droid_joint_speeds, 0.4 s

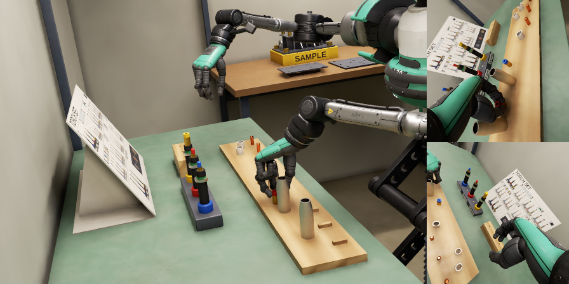R joints 87 72 -66 103 91 -68 -1, 531 -288 183, 0 0 -100, 85 52 0, 29, tips 15 25 124, 23 69 126, 6 69 125, -10 40 66, -21 39 59. L joints 74 54 -80 119 54 -56 16, 485 95 27, 16 13 -98, -64 77 0, 6, tips 15 -34 124, 24 -51 125, 6 -58 125, -9 -41 58, -21 -40 52. Torso joints 250. Base. Camera 774 1106 519, -15 -93 -32, -97 20 -12

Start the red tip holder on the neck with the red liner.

[0.00, 0.00, 0.00, 0.00, 0.00, 0.00, 0.00, 0.70, 0.000, 0.000, 0.000, 0.000, 0.000, 0.000, 0.000, 0.000, 0.000, 0.000, 0.000, 0.000, 0.000, 0.000, 0.000, 0.18, -0.09, 0.14, 0.04, 0.09, -0.36, 0.23, 1.00, 0.000, 0.000, 0.000, -0.001, -0.003, 0.000, 0.000, 0.000, 0.000, -0.002, -0.003, -0.003, -0.002, -0.003, -0.003, 0.000, 0.000, 0.000, 0.000]
